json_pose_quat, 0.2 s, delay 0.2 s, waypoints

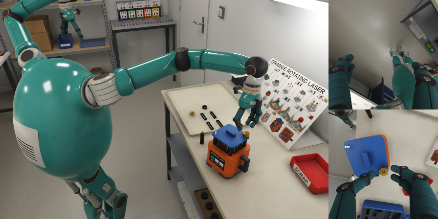R 274 -690 211, 0 0 -100, 90 -43 0, 33, tips 0 -26 145, 12 24 147, -12 24 147. L 300 300 391, 0 0 -100, 0 -100 0, 126, tips 0 75 145, 12 -74 147, -12 -74 147. Base. Camera -486 -869 772, 67 49 -55, 57 -82 -3
{"right": {"position": [0.274, -0.690, 0.211], "rotation": [0.001, 0.845, 0.534, -0.001], "gripper": 0.033, "thumb": [0.000, -0.026, 0.145], "index": [0.012, 0.024, 0.147], "middle": [-0.012, 0.024, 0.147]}, "left": {"position": [0.300, 0.300, 0.391], "rotation": [0.000, 1.000, 0.000, 0.000], "gripper": 0.126, "thumb": [0.000, 0.075, 0.145], "index": [0.012, -0.074, 0.147], "middle": [-0.012, -0.074, 0.147]}, "base": [0.000, 0.000, 0.000]}

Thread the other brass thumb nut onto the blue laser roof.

{"right": {"position": [0.294, -0.657, 0.214], "rotation": [-0.001, 0.791, 0.612, -0.002], "thumb": [0.000, -0.027, 0.145], "index": [0.012, 0.025, 0.147], "middle": [-0.012, 0.025, 0.147]}}
